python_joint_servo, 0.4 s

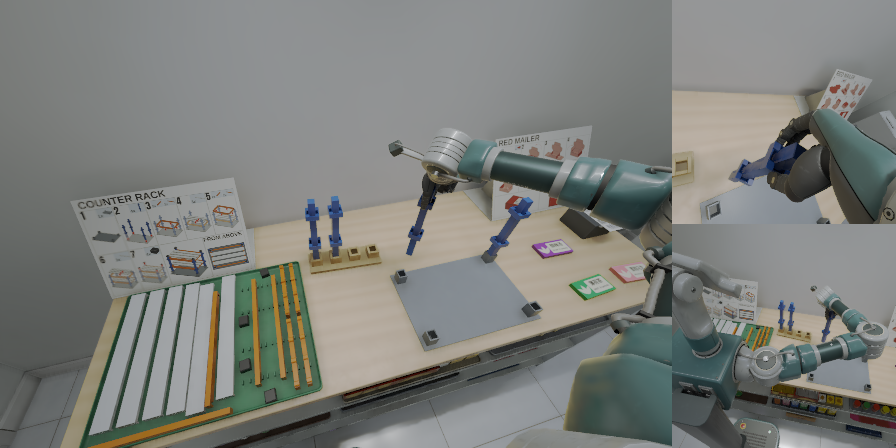R joints 100 67 -110 98 -125 72 -95, 582 -393 1149, 1 0 -100, 72 -70 0, 32, tips 16 22 124, 25 69 126, 7 69 125, -10 42 56, -22 42 51. Torso joints 883. Base. Head -15 46. Camera 132 -26 1606, 67 -17 -72, -25 -97 0
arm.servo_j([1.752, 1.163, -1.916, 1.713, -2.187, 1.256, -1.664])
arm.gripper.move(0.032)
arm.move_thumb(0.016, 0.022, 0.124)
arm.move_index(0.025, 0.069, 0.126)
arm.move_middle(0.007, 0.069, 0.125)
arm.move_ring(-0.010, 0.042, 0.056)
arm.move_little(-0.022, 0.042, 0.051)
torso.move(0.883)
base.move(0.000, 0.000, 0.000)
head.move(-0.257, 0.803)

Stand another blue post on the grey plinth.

arm.servo_j([1.755, 1.276, -1.906, 1.704, -2.196, 1.390, -1.532])
arm.gripper.move(0.017)
arm.move_thumb(0.021, 0.061, 0.108)
arm.move_index(0.021, 0.048, 0.119)
arm.move_middle(0.006, 0.051, 0.117)
arm.move_ring(-0.010, 0.041, 0.057)
arm.move_little(-0.021, 0.041, 0.051)
